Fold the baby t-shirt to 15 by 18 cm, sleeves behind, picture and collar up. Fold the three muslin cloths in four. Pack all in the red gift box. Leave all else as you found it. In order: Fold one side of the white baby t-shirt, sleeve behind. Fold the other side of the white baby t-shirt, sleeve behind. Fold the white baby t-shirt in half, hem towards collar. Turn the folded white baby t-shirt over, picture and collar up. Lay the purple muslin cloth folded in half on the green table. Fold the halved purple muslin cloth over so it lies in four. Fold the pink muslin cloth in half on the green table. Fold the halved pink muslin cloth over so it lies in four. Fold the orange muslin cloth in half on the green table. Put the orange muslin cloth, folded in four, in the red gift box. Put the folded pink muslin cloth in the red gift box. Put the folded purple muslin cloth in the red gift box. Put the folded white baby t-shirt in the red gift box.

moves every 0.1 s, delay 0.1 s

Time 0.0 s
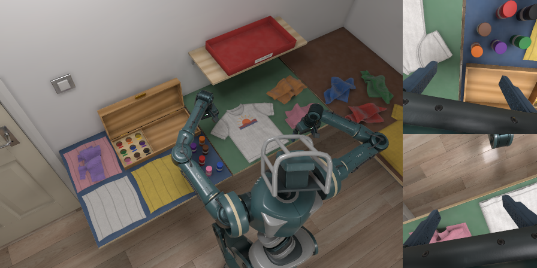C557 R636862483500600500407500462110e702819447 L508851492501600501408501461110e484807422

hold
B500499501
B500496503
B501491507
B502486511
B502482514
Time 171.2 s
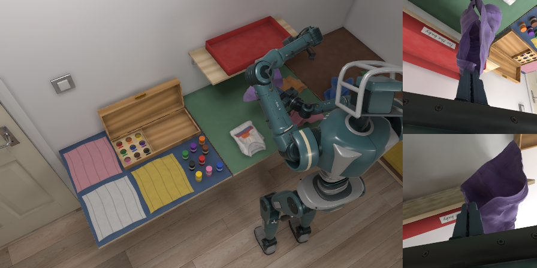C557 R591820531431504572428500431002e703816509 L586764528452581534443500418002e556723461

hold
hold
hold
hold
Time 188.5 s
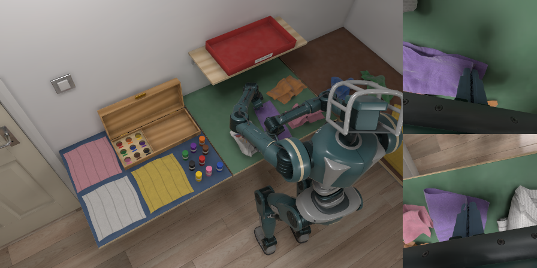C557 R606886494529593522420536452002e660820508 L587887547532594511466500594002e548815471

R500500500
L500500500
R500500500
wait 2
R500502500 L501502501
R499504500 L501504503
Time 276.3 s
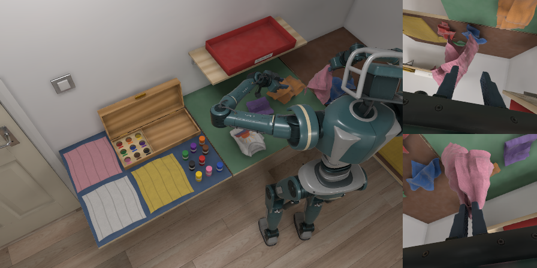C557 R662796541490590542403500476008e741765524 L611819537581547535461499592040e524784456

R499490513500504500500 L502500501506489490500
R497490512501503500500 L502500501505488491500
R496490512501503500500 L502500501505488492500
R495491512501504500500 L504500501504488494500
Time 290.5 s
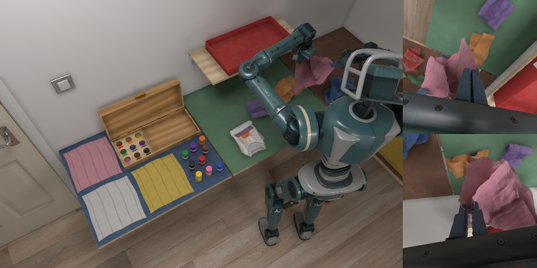C557 R669803555462583542425500433009e761773511 L622788545515597518431497572002e554760497

R502506497501500501500 L500490501495514506500
R502506497501499501500 L499490501496515506500
R502506497501499501500 L499491501496515505500e510487503
R502505497502499501500 L499492501496515505500e510481501
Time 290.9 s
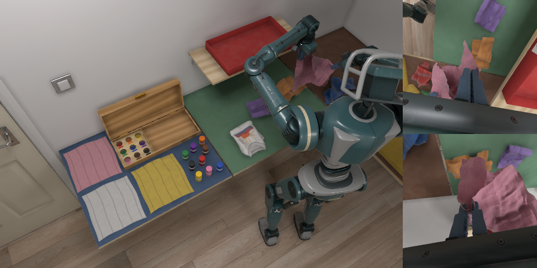C557 R671806554461581543426500433009e763775509 L622784545509599508448498585002e559756500

R502504497502499501500 L499491501497515505500e510479500
R502505497501499501500 L499492501497516505500e510481500
R502505498501500501500 L499493501497517505500e511482500
R501504499501500501500 L499495501498514504500e509487500
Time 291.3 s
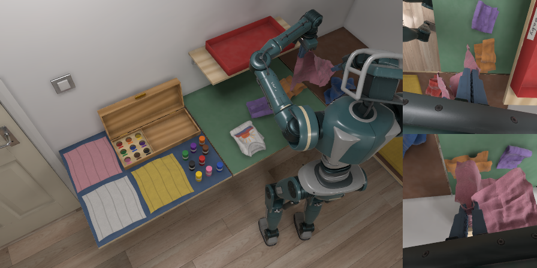C557 R671808553459580544427500432009e765776507 L622781546503600502469499595002e564748500

R501502499 L500496501499510502500e506490499
hold
hold
L499500500500500500500
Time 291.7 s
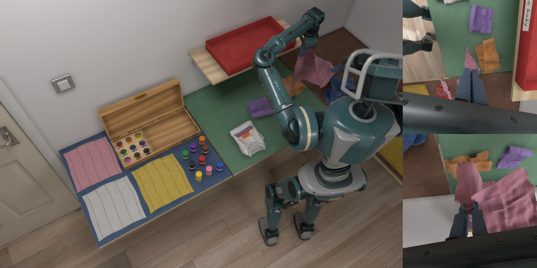C557 R672809552458579545427500432009e766776506 L622779546500600500481500598002e566744499

hold
hold
hold
hold
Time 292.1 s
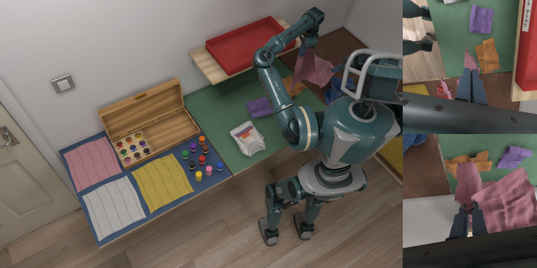C557 R672809552458579545427500432009e766776506 L622779546500600500481500598002e566744499

hold
hold
hold
hold
hold
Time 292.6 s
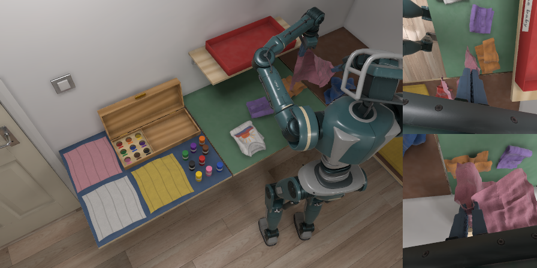C557 R672809552458579545427500432009e766776506 L622779546500600500481500598002e566744499

hold
hold
hold
R500500500501500500532
hold
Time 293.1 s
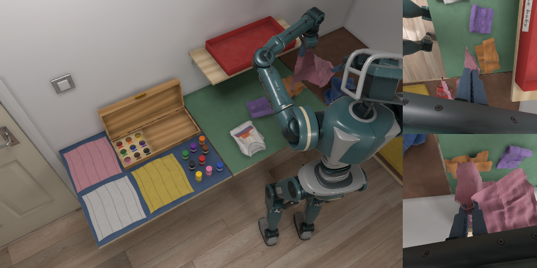C557 R672809552458579545427500432009e766776506 L622779546500600500481500598002e566744499

hold
hold
hold
hold
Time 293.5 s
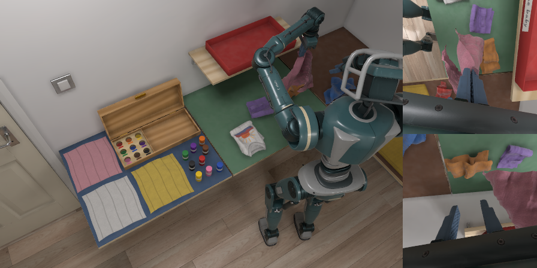C557 R672809552458579545427501432041e766776506 L622779546500600500481500598002e566744499

hold
hold
hold
hold
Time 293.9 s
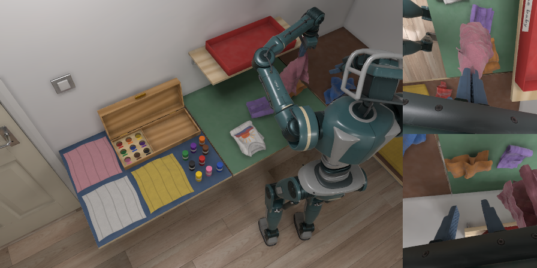C557 R672809552458579545427501432041e766776506 L622779546500600500481500598002e566744499

hold
hold
hold
R500504498501498502500
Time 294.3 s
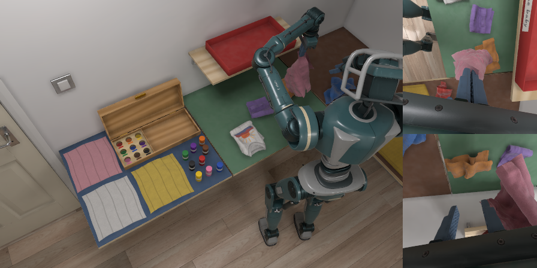C557 R672809552458579545427501432041e766776506 L622779546500600500481500598002e566744499

R501508496503496504500
R502513493505494506500
R501515492507493508500
R500516492507493509500
